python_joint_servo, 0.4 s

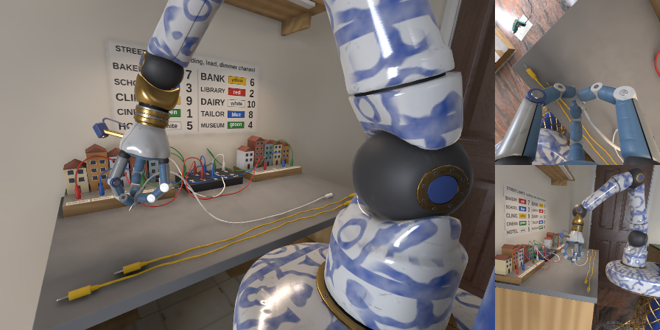R joints -55 18 -34 117 31 45 70, 417 233 96, 4 24 -97, 38 -90 -21, 7, tips 0 -11 141, 11 4 131, -12 4 132. Torso joints 492. Base. Camera -41 297 279, 79 -57 -25, -57 -82 4
arm.servo_j([-0.969, 0.307, -0.585, 2.038, 0.542, 0.782, 1.225])
arm.gripper.move(0.007)
arm.move_thumb(0.000, -0.011, 0.141)
arm.move_index(0.011, 0.004, 0.131)
arm.move_middle(-0.012, 0.004, 0.132)
torso.move(0.492)
base.move(0.000, 0.000, 0.000)

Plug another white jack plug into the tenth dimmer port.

arm.servo_j([-0.770, 0.283, -0.630, 1.937, 0.417, 0.860, 0.798])
arm.gripper.move(0.000)
arm.move_thumb(0.000, -0.008, 0.139)
arm.move_index(-0.005, -0.001, 0.119)
arm.move_middle(0.003, 0.000, 0.121)
